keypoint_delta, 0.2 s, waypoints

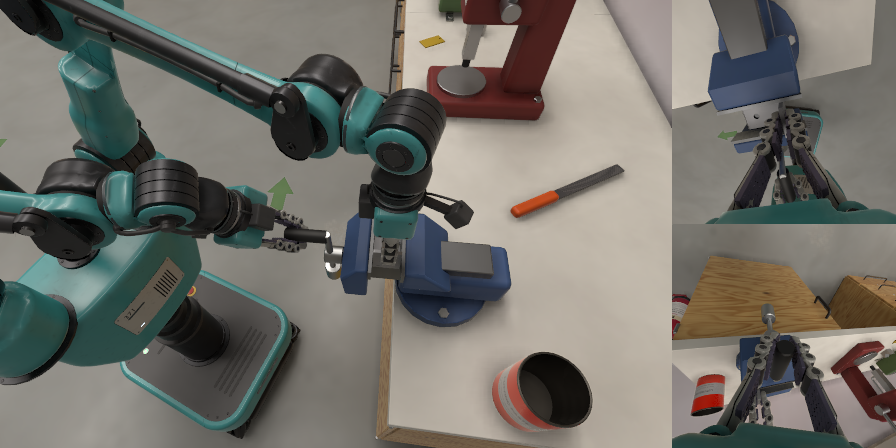R -99 536 321, 45 85 27, 12 -35 93, 21. L 57 510 271, 0 100 0, -13 0 -99, 5. Camera 687, -5 84 54, 100 5 0

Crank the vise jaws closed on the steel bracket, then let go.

R494530446502498500501502492 L500502501500499505499499495
